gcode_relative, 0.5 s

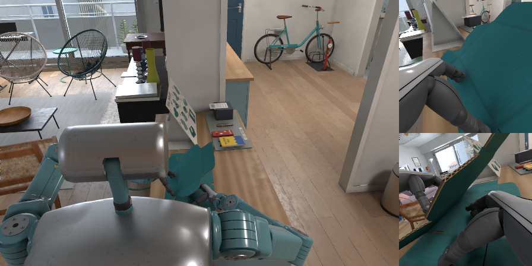R 532 -115 875, 5 87 -49, 99 1 13, 96, tips 21 -12 122, 21 106 124, 4 107 125. L 599 -44 905, 4 -56 -82, -100 -3 -2, 96, tips 16 13 122, 21 -106 124, 4 -107 125. Base. Camera -402 -163 1737, 87 0 -50, -1 -100 -2

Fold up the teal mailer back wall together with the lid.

T1 G91 G1 X0.0 Y0.0 Z0.0 A0.0 B0.0 C0.0 S88.5
T1 M100 (middle) 0.0 -1.1 0.3
T2 G91 G1 X-1.4 Y26.7 Z20.1 A-27.4 B-0.2 C0.0 S96.0
T2 M100 (thumb) -0.5 -1.0 0.0
